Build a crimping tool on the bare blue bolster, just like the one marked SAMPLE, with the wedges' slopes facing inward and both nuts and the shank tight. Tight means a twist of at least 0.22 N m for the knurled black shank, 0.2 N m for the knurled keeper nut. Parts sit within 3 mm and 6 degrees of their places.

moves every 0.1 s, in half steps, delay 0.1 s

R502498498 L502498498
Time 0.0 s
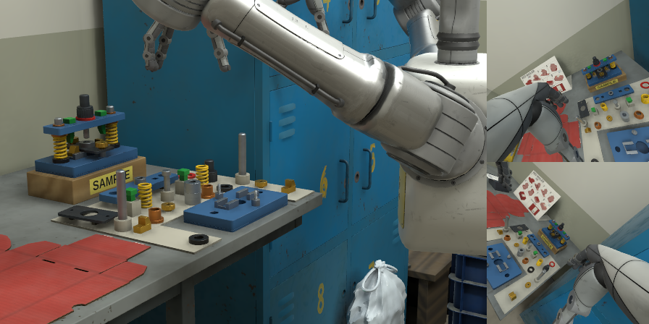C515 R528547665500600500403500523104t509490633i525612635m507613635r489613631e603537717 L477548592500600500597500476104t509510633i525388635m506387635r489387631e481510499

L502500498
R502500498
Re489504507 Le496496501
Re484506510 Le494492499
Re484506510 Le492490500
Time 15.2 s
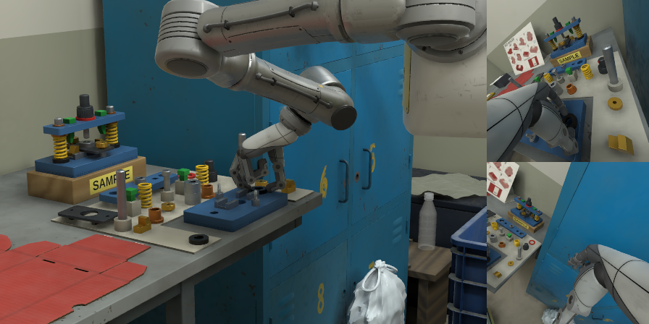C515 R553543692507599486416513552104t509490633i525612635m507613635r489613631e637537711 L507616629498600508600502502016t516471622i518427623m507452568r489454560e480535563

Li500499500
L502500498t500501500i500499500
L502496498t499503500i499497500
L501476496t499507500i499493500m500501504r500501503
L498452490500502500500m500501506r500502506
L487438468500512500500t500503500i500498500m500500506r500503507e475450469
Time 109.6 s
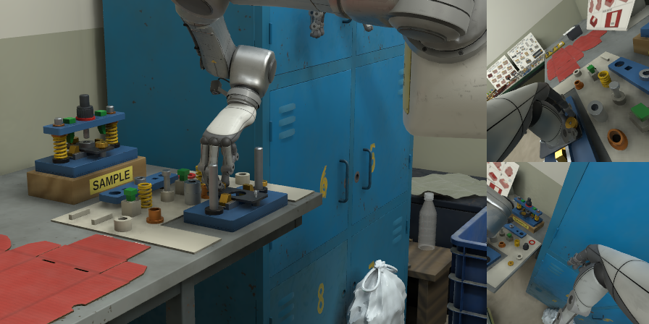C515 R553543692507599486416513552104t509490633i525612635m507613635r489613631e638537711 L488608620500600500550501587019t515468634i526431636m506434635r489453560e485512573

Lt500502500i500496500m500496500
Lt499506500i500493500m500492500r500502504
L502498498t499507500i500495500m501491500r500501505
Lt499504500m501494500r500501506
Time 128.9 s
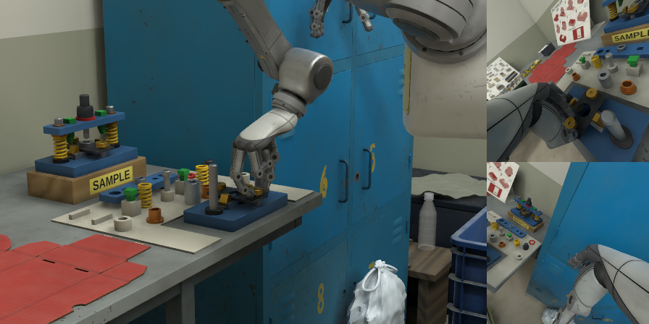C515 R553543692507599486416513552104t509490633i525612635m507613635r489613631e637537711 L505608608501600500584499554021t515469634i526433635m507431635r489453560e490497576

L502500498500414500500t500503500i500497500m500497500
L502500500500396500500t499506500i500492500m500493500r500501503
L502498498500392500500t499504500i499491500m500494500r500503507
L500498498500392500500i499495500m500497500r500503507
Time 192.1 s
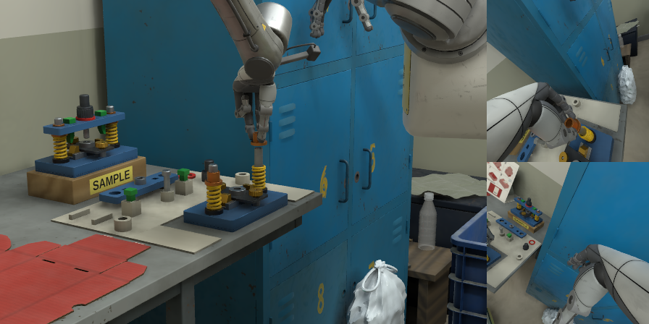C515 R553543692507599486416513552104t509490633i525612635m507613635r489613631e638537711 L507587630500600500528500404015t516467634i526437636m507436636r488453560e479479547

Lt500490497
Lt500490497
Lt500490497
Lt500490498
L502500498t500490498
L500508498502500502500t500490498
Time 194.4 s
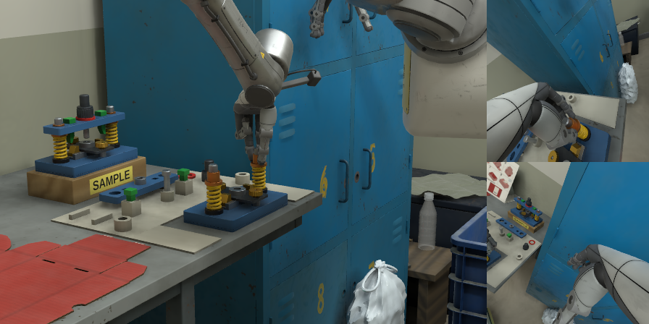C515 R553543692507599486416513552104t509490633i525612635m507613635r489613631e638537711 L507597630499600501528501404019t515469634i526435636m507434636r488453560e475491549

L500460498t499505500i500492500r500501505
L498438498500498500500t500502500m500495500r500501506e521434493
L488422501500496500500t500499500m500500499r501501506e528418488
L462432506500486500500t500502500i500496500m500498500r501501505e526430486
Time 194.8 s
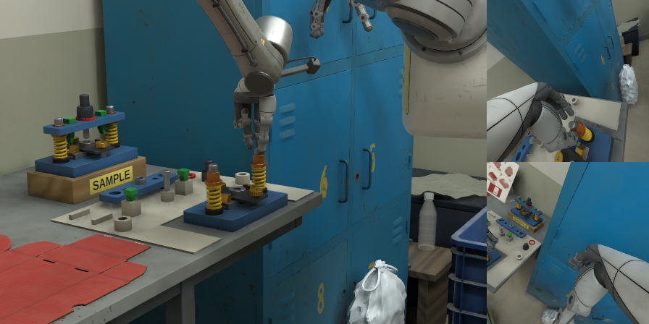C515 R553543692507599486416513552104t509490633i525612635m507613635r489613631e638537711 L506588630499600501529502404033t514475634i526426636m507425636r489454566e479478546

L433456511500476500500t499506500i500493500m500494500r500502504e521452491
L415490515500470498500t499509500i500491500m500491500e509486504
L407518516500468498500t498510500i500490500m500490500e497514513
L403532517500468500500m500493500r500500501e492530520
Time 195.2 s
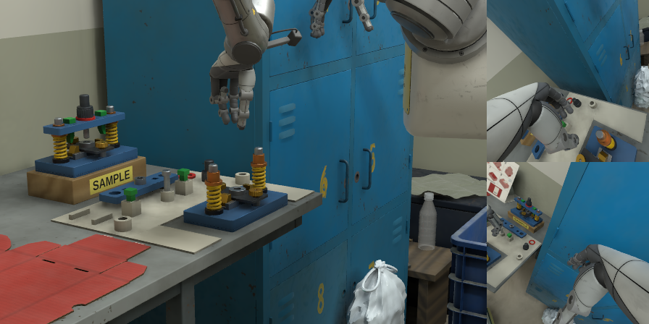C515 R553543692507599486416513552104t509490633i525612635m507613635r489613631e638537711 L491581633500600501546501411047t513481634i526418636m507418635r489457571e480474546

L405534515500468502500e493534524
L407534516500466502500t500501500
L409534516500466502500
L407536516500468502500e500540537
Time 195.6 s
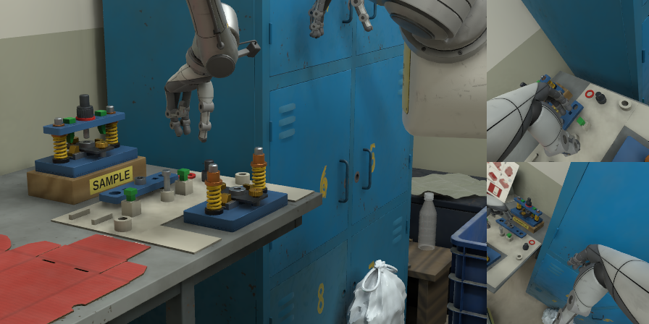C515 R553543692507599486416513552104t509490633i525612635m507613635r489613631e638537711 L470589638501600500566500425057t513486634i526413636m507413635r489457571e479481551

L409538514498470502500e502542538
L423544513498472502500e489566525
L439550510501478504500e477586507
L462552504501486504500e475590499
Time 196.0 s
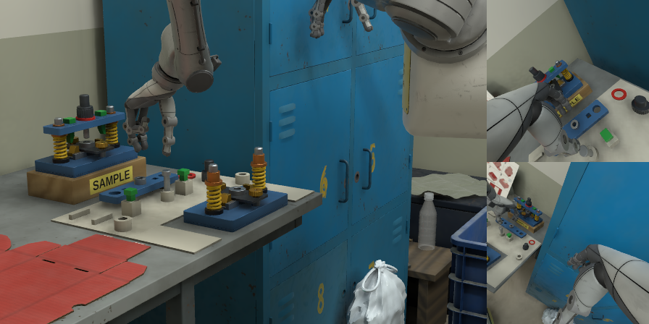C515 R553543692507599486416513552104t509490633i525612635m507613635r489613631e638537711 L452598641501600499581499441057t513486634i526413636m507413635r489457571e477493556

L482548500500492502500e480578494
L496530499e489550496
hold
hold
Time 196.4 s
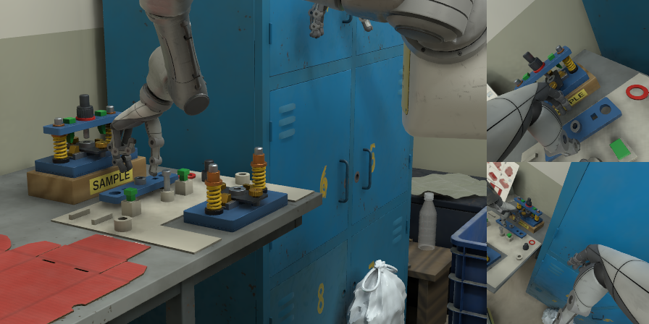C515 R553543692507599486416513552104t509490633i525612635m507613635r489613631e638538711 L448606642501600500584499445057t513486634i526413636m507413635r489457571e474503555

hold
hold
hold
hold
hold
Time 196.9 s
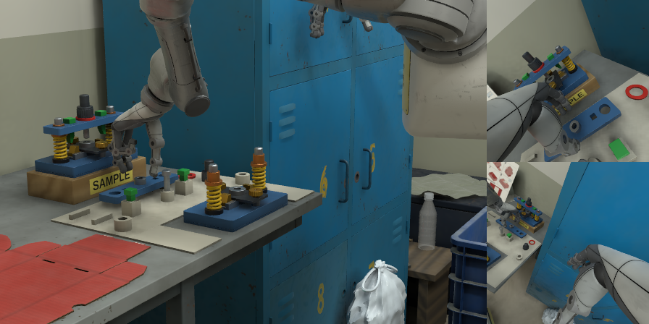C515 R553543692507599486416513552104t509490633i525612635m507613635r489613631e638537711 L448606642500600500584500445057t513486634i526413636m507413635r489457571e474504555

L502518498e493536497
L502538498e490558494
L499546496e493558495
L499536496e499540504
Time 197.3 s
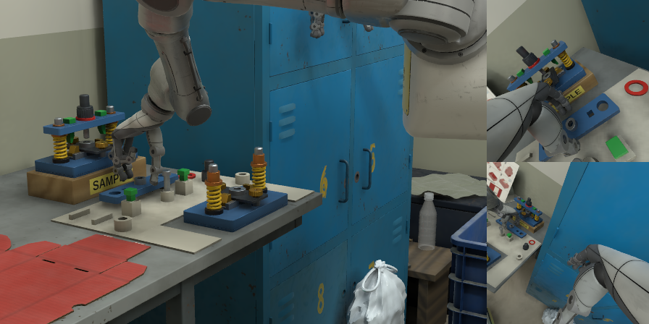C515 R553543692507599486416513552104t509490633i525612635m507613635r489613631e638538711 L448612642500600500584499445057t513486634i526413636m507413635r489457571e473509553

L502520498e501522506
Le500512502
hold
Lt500498500i500502500m500502500
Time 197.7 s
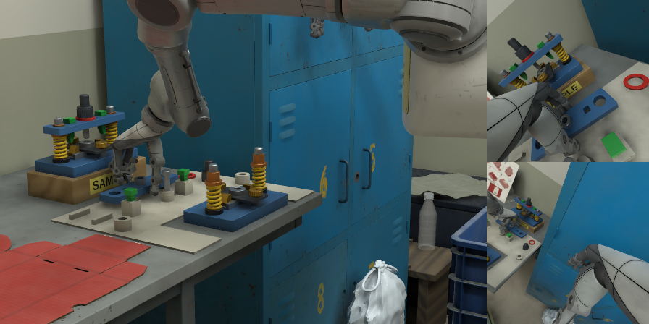C515 R553543692507599486416513552104t509490633i525612635m507613635r489613631e638537711 L448616642500600500584500445057t513486634i526413636m507413635r489457571e473515553

Lt501495500i500505500m500505500
Lt501495500i500505500m500505500
Lt501495500i500506500m500505500
Lt501496500i500506500m500505500
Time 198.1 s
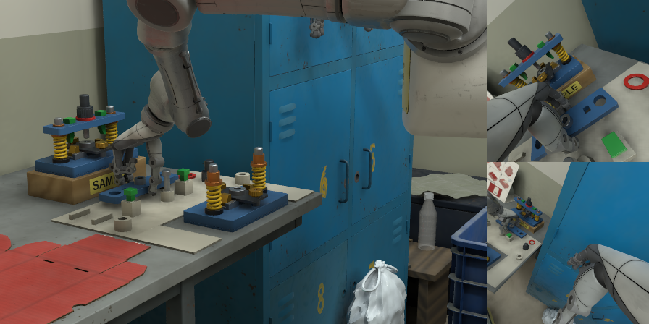C515 R553543692507599486416513552104t509490633i525612635m507613635r489613631e638537711 L448616642500600500584500445047t513481634i526418636m507418636r489457571e473515553

Lt501496500i500501500m500502500
Lt500495499i499504499m500503499
Lt501484497i499509498m499508497r500500497
Lt502474494i498515497m499513496
Lt502472493i498515497m499514496r500500497
L502494498t502471493i498516497m500515496r500500497
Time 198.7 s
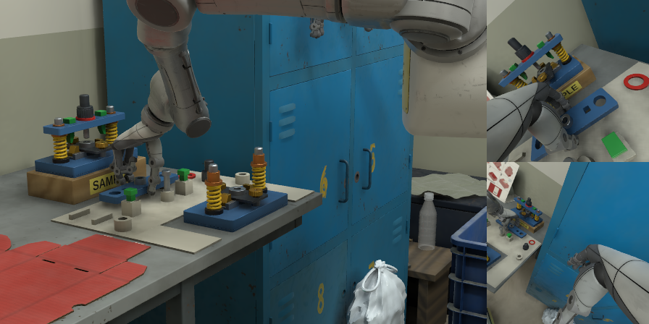C515 R553543692507599486416513552104t509490633i525612635m507613635r489613631e638537711 L447616642500600500584500445043t514479634i526420635m507420635r489457568e473515553

L502488498t502471493r500500497
L502476498t502472492r500500497
L502450498500500502500t502471492r500499497
L503424495t502471492r500499497e503440495
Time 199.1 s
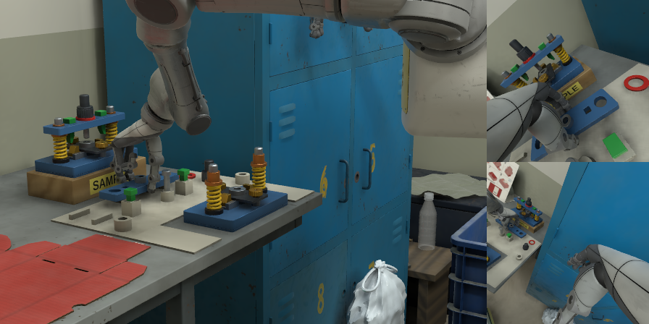C515 R553543692507599486416514552104t509490633i525612635m507613635r489613631e638537711 L447612642500600500584500445042t514479634i526420636m507420636r489456564e472512552

L514404491t502471492r500499497e504426491
L529402483t502471492e505424485
L547416471t502471492r500499498e506428480
L566438463t502471492e505440476
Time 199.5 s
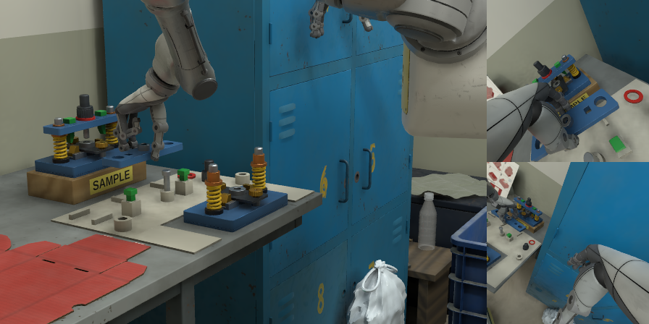C515 R553543692507599486416514552104t509490633i525612635m507613635r489613631e638538711 L453594639499600500584501445042t514479634i526420636m507420636r489455561e473496548

L576458454t502471492r500498499e503456475
L581470451t502471492e503464479
L585476450t502471492e505470485
L588478452t502471492e506474489
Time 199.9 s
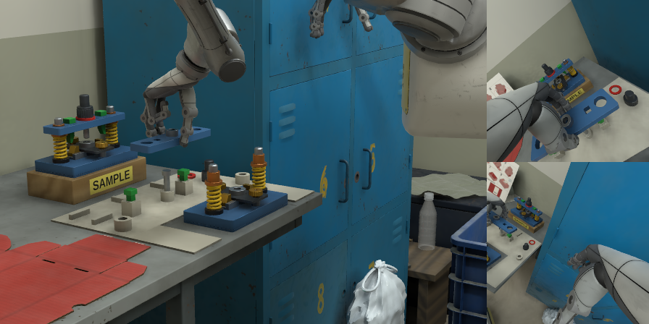C515 R553543692507599486416514552104t509490633i525612635m507613635r489613631e638537711 L470588629499600500584501445042t514479634i526420636m507420636r489453560e473488542

L586478452t502471492e507478492
L585480450t502471492e507478494
L583484451t501471492e506482499
L578490454t501471492e505490503
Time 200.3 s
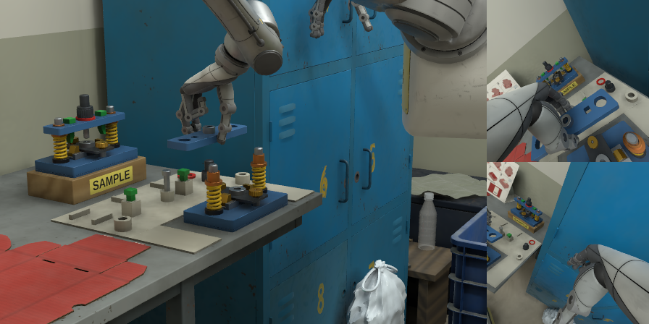C515 R553543692507599486416514552104t509490633i525612635m507613635r489613631e638537711 L485585620499600501584501445042t514479634i526420636m507420636r489453560e474485540

L560510464t501471492e500510510
L538528477t501471492e498524517
L516520490t501471492e499520515
L507504494t501471492e501506506
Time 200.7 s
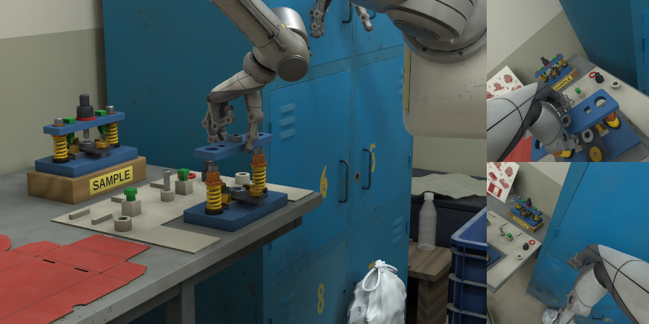C515 R553543692507599486416513552104t509490633i525612635m507613635r489613631e638537711 L496589614499600500584501445042t514479634i526421636m507420636r489453560e473487541

Lt501471492e502498502
Lt501471492
L502492498t501471492
Lt501471492
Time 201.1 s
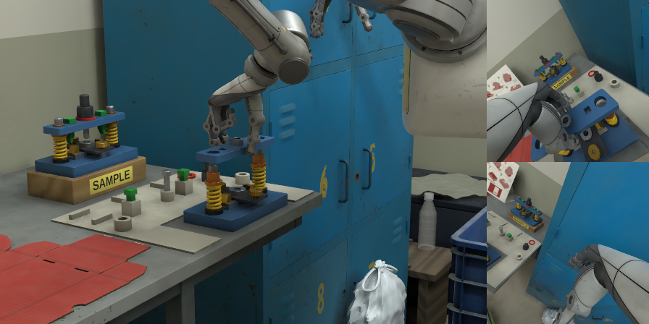C515 R553543692507599486416513552104t509490633i525612635m507613635r489613631e638537711 L496589614500600500584500445042t514479634i526421636m507420636r489453560e473488542

Lt501471492
Lt501471492
Lt501471492
Lt501471492
L502494498500502498500t501471492
L498502500493500489500t501471492e502494498
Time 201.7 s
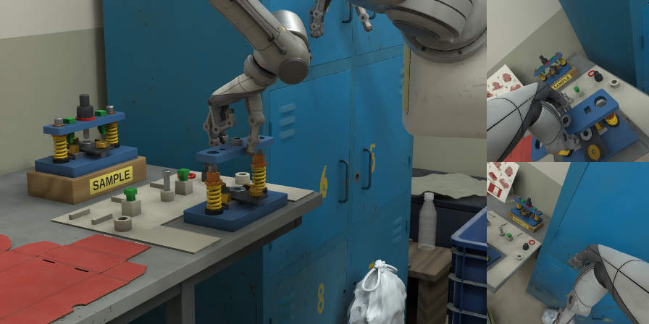C515 R553543692507599486416513552104t509490633i525612635m507613635r489613631e638537711 L496589614500600500584500445042t514479634i526421636m507420636r489453560e473488542

L494508501489498480500t501471492e503490497
L492508502488498476500t501471492e506488499
L492506502489500478500t501471492i499516496e507490503
L496504501493500487500t501471492m499515495e503498503
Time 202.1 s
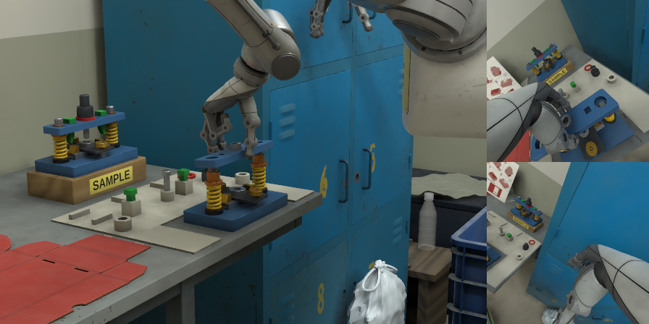C515 R553543692507599486416513552104t509490633i525612635m507613635r489613631e638537711 L495592614514599492583483446042t514479634i526420636m507420636r489453560e473486541

L502502498t501471492
L503498497t501471492
L503496497t501471492
L503494497t501471492
